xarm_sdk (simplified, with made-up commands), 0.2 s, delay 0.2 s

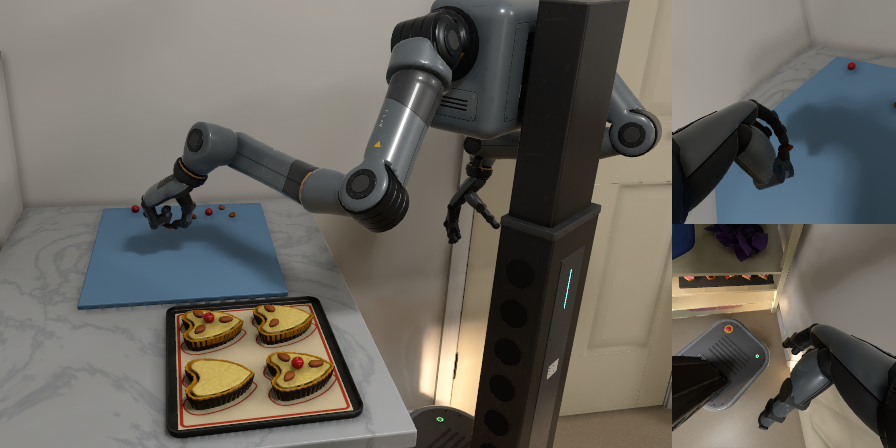R 152 -183 782, -54 4 -84, 83 20 -52, 96, tips 17 -13 122, 29 106 123, 6 107 125, -18 107 121. L 457 489 888, 7 -16 -99, -75 -66 5, 0, tips 17 -33 108, 25 -56 109, 6 -44 65, -13 -42 58. Base. Camera -615 1225 1432, 60 -70 -38, -75 -66 4
right.set_servo_cartesian([151.5, -183.2, 782.2, -148.4, -8.2, 98.3])
right.set_gripper_position(850)
right.move_thumb(16.8, -12.7, 121.9)
right.move_index(29.1, 106.0, 123.5)
right.move_middle(5.6, 107.0, 124.6)
right.move_ring(-18.0, 106.8, 121.1)
left.set_servo_cartesian([457.1, 489.1, 888.5, 177.0, -9.5, -48.3])
left.set_gripper_position(3)
left.move_thumb(17.3, -33.4, 107.6)
left.move_index(24.8, -56.4, 109.1)
left.move_middle(5.6, -44.2, 65.2)
left.move_ring(-13.4, -42.0, 58.1)
base.move(0.0, 0.0, 0.0)

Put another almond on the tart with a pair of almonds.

left.set_servo_cartesian([354.6, 493.7, 889.4, 177.7, -6.9, -66.5])
left.set_gripper_position(0)
left.move_thumb(18.3, -37.0, 106.5)
left.move_index(24.8, -52.7, 106.6)
left.move_middle(5.6, -44.2, 65.1)
left.move_ring(-13.3, -42.1, 58.7)
